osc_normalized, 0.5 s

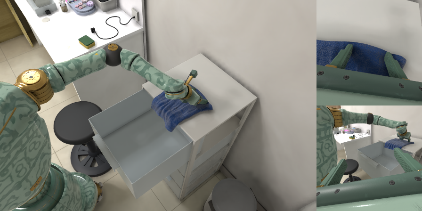R 449 -52 1057, -34 94 -8, 91 35 22, 110. L 609 615 898, 38 61 -69, 85 -53 0, 75. Camera 716 -85 1738, -24 55 -80, 91 41 0

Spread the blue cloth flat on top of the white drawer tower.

[0.000, 0.000, 0.000, 0.000, 0.000, 0.000, -1.00, 0.177, 0.362, -0.002, 0.121, -0.084, -0.032, -0.35]
